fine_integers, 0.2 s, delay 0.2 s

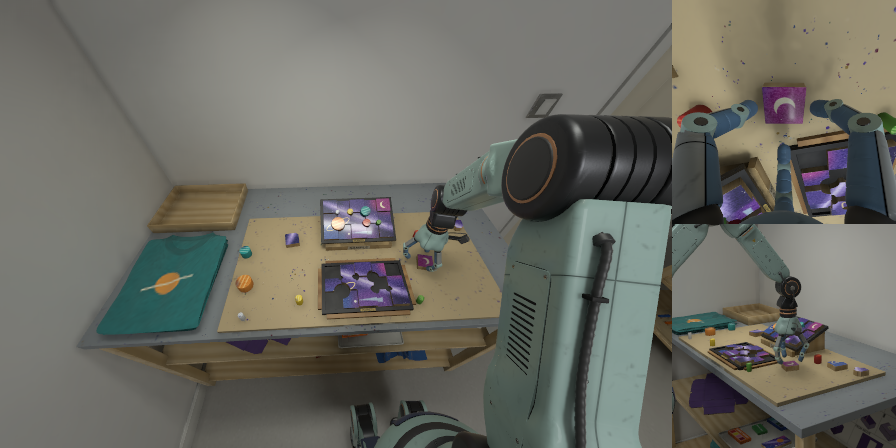R 460 -106 51, 0 0 -100, -72 69 0, 68, tips 0 -42 147, 36 21 146, -37 21 146. Base. Camera 52 205 678, 68 -4 -74, -6 -100 0
46036,-10551,5090,12366,-28871,25,6817,0,-4213,14670,3626,2070,14647,-3675,2107,14637,0,0,0

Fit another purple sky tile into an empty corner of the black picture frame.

46074,-10481,3747,12371,-28887,41,5804,0,-3659,14663,3174,1871,14597,-3026,1739,14631,3,16,0
